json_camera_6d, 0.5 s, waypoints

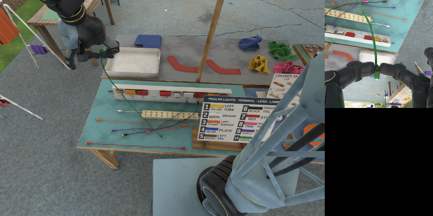R -220 -182 541, -5 23 97, -100 7 -6, 4, tips 0 -17 158, 30 94 176, 0 10 161, -30 94 177. Base. Head -2 57. Camera 1908, 0 -55 -83
{"arm": {"position": [-0.220, -0.182, 0.541], "rotation": [0.084, 0.971, -0.224, -0.995, 0.072, -0.065], "gripper": 0.004, "thumb": [0.000, -0.017, 0.158], "index": [0.030, 0.094, 0.176], "middle": [0.000, 0.010, 0.161], "ring": [-0.030, 0.094, 0.177]}, "base": [0.000, 0.000, 0.000], "head": [-0.028, 0.988]}

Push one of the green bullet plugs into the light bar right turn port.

{"arm": {"position": [-0.167, -0.136, 0.600], "rotation": [-0.055, 0.973, -0.224, -0.998, -0.049, 0.036], "gripper": 0.000, "thumb": [0.000, -0.008, 0.153], "index": [0.030, 0.094, 0.176], "middle": [0.000, -0.006, 0.152], "ring": [-0.030, 0.094, 0.177]}, "base": [0.000, 0.000, 0.001], "head": [-0.029, 0.987]}
